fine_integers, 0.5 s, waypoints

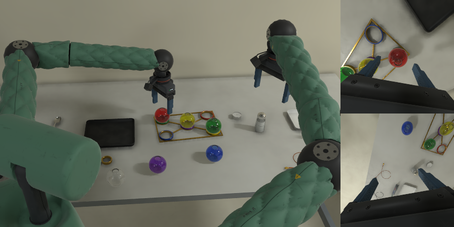R 909 105 292, 0 0 -100, 0 100 0, 110. L 750 500 82, 0 0 -100, 0 100 0, 87. Camera -62 -555 1030, 51 62 -60, 78 -63 0
90883,10540,29208,-13,-31400,39,11000,75043,49989,8204,-3,31415,17,8700

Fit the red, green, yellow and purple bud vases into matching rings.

90889,10576,29178,-11,-31408,22,11000,74884,49877,3023,-18,31422,18,8700
